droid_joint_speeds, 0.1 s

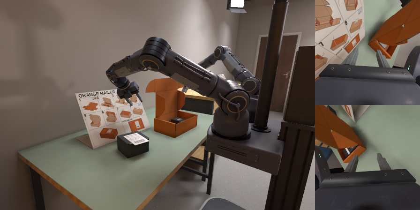R joints 10 46 -22 62 35 84 -84, 572 -290 212, 4 65 -76, 78 -50 -38, 56. L joints 40 49 46 70 -13 71 -52, 569 238 210, 4 -65 -76, -77 -51 39, 53. Torso joints 509. Base. Camera -134 883 415, 63 -75 -23, -76 -65 2

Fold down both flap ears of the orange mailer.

[-0.23, 0.02, -0.24, -0.27, -0.20, 0.06, 0.76, 0.47, -0.39, -0.12, -0.31, -0.29, -0.16, 0.23, 0.70, 0.47, 0.001, 0.000, 0.000, 0.00]
